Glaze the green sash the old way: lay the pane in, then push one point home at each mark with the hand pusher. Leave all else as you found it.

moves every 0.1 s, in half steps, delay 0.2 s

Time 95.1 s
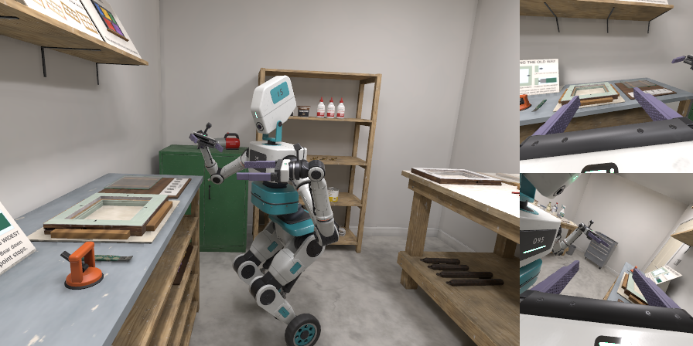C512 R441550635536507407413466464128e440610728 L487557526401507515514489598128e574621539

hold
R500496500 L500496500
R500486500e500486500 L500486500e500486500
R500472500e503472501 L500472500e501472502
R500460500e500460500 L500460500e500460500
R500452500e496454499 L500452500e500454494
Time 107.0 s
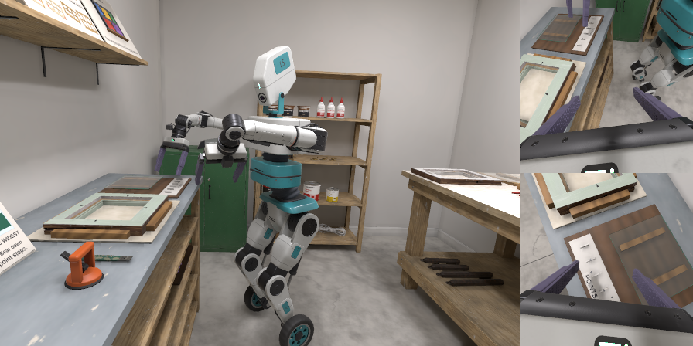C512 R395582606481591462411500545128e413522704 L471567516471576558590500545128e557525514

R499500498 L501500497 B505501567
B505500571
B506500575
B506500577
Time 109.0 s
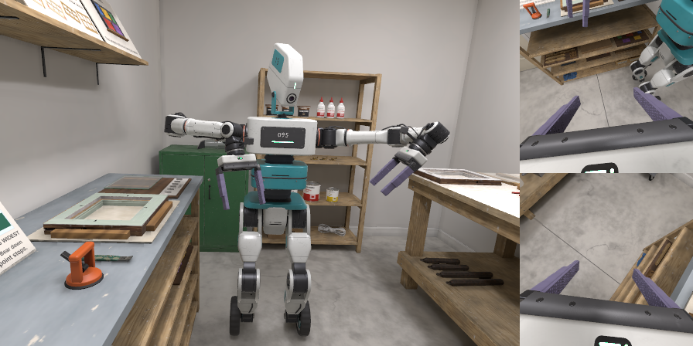C512 R498582497524591465417500444128e421522561 L614567519435576503505500600128e657525593

B501500515
R498500501 L497500499 B501500507
L497500499 B503500500
R498500501 B509500496
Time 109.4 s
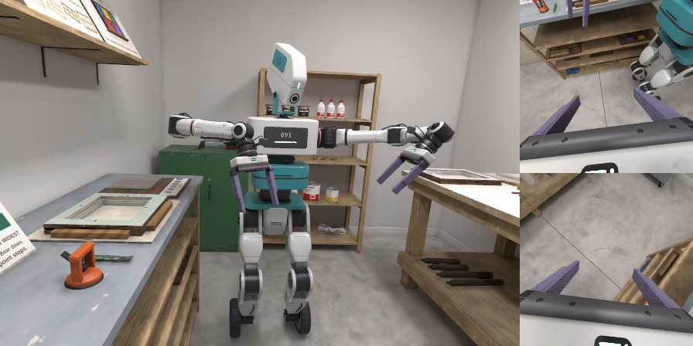C512 R507582494526591467421500439128e425522555 L621567524435576499498500600128e659525599

B518500494
B527500492
B535499489
B542499486
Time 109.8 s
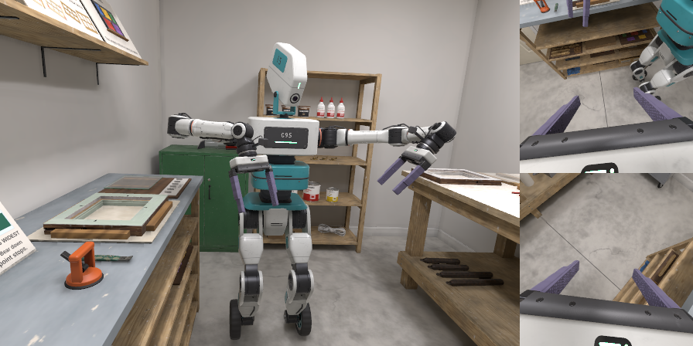C512 R505582489525591466420500440128e424522550 L620566517435576500500500600128e659525589

B549499484
B555499482
B559499481
B563499480
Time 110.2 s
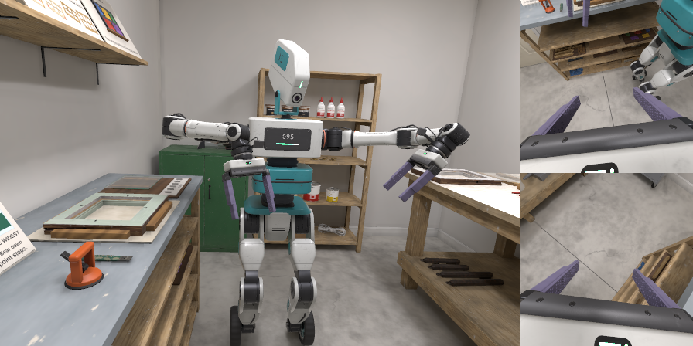C512 R501582471524591465417500444128e422522534 L617566494435576503504500600128e659525562

B565499479
L499500498 B567499478
R497500499 B568499477
B568498477
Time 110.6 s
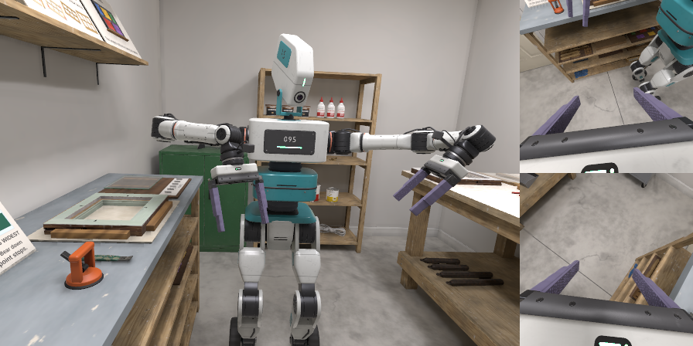C512 R493582444522591464414500449128e419522512 L610567460436576507511500599128e657525524

B566498478
B563499479
R501500502 B560499480
B555499482
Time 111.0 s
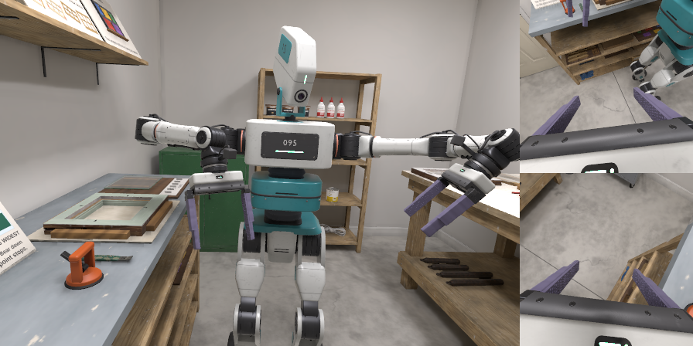C512 R482582417519591462411500455128e413522491 L600566424436576512518500598128e651525486

R502500499 B550499484
B543500486
B536500488
B528500491
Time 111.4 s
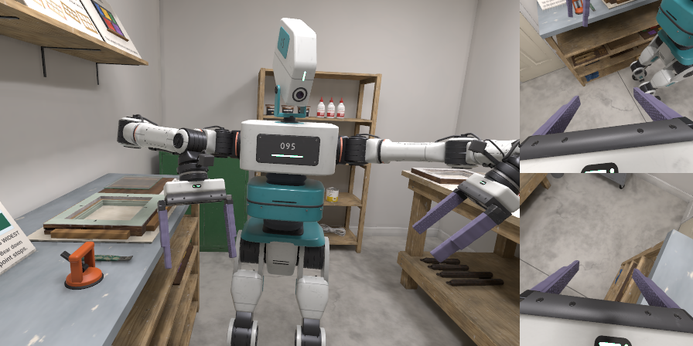C512 R473582396517591461408500460128e408522474 L591566397437576515523500597128e646525457

B520500493
B512500496
hold
B500500498
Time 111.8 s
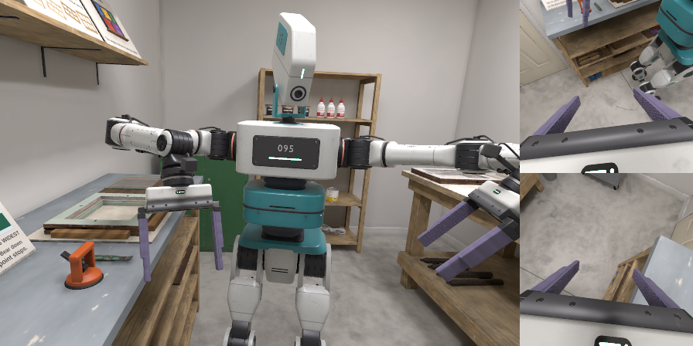C512 R469583386516591461407500463128e406522467 L586567384438576517526500597128e643525445

B500500496
hold
hold
B501500498
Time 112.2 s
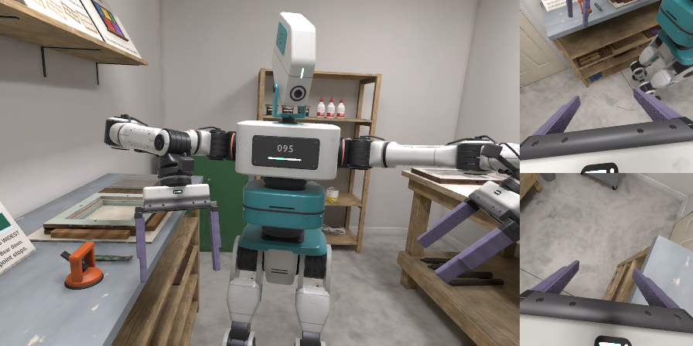C512 R468582387516591461407500463128e406522468 L585566383438576517526500596128e643525445

L501500502 B501500496
B501500494
B501500493
B501500491
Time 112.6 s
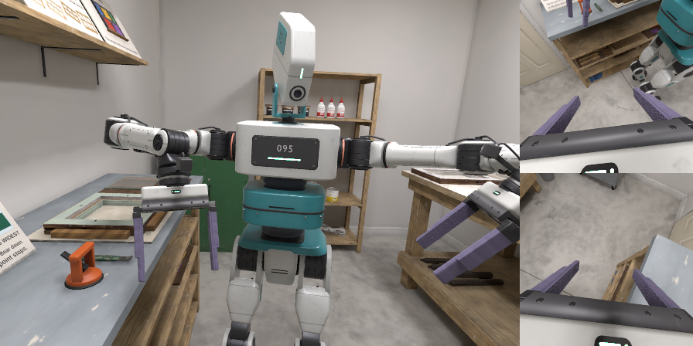C512 R466582387515591461407500464128e405522469 L584566383438576518527500596128e642525443

B501500490
B501500488
B502500487
B502500486
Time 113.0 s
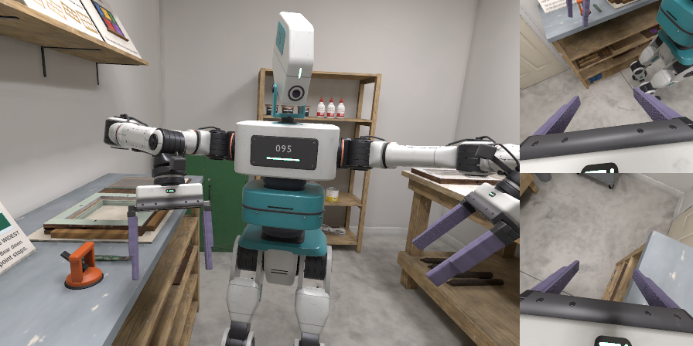C512 R463582388514591460406500467128e404522473 L580567381438576519530500595128e639525439

B502500486
B502500485
B502500484
B502500483
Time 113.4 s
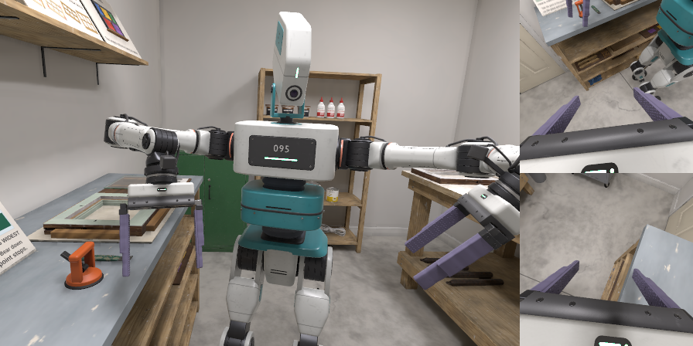C512 R457582390512591460404500471128e401522477 L574567378439576522534500594128e636525433

B502500483
B502500483
B502500483
B502500483
